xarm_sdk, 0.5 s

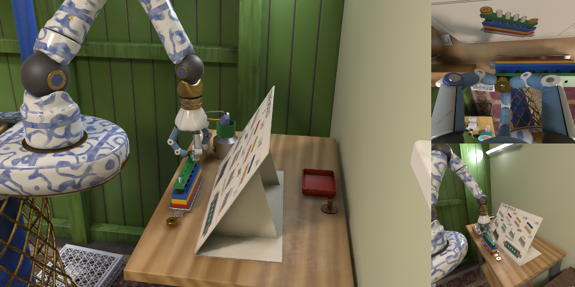R 387 138 81, 2 2 -100, -52 -85 -2, 25, tips 0 -21 131, 13 13 131, -16 15 132. Base. Camera 647 -1020 669, -15 89 -42, 99 17 0
arm.set_servo_cartesian([386.9, 138.5, 80.5, -178.8, -0.4, -31.6])
arm.set_gripper_position(147)
arm.move_thumb(0.0, -20.6, 131.2)
arm.move_index(13.3, 13.1, 130.5)
arm.move_middle(-15.5, 15.1, 131.8)
base.move(0.0, 0.0, 0.0)

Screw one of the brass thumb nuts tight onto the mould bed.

arm.set_servo_cartesian([385.8, 139.1, 80.3, -178.9, -0.4, -31.3])
arm.set_gripper_position(192)
arm.move_thumb(0.0, -24.8, 130.9)
arm.move_index(15.7, 14.5, 129.6)
arm.move_middle(-19.5, 13.9, 130.7)
base.move(0.0, 0.1, 0.0)
